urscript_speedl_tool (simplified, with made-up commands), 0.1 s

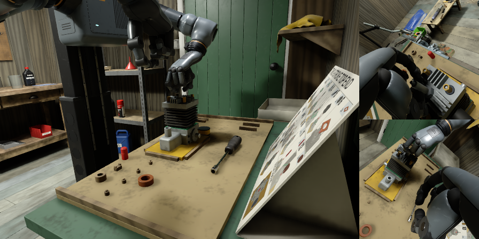R -60 15 472, 0 100 0, 49 0 87, 0, tips 17 35 107, 25 57 109, 6 44 75, -13 40 67. L 1 107 734, 0 100 1, 76 -1 64, 5, tips 17 -31 108, 25 -61 110, 6 -44 65, -13 -42 58. Base. Camera 301, -1 26 96, 100 5 0

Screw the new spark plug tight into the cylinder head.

right: speedl(in_tool([0.000, 0.000, 0.000, 0.00, 0.00, 0.00]), a=5)
right: rq_move(255)
right: set_thumb([0.000, 0.000, 0.000])
right: set_index([0.000, 0.000, 0.000])
right: set_middle([0.000, 0.000, 0.000])
right: set_ring([0.000, 0.000, 0.000])
left: speedl(in_tool([-0.008, 0.009, -0.005, -0.06, 0.00, -1.96]), a=5)
left: rq_move(246)
left: set_thumb([0.000, 0.000, 0.000])
left: set_index([0.000, 0.000, 0.000])
left: set_middle([0.000, 0.000, 0.000])
left: set_ring([0.000, 0.000, 0.000])
set_base([0.000, 0.000, 0.00])
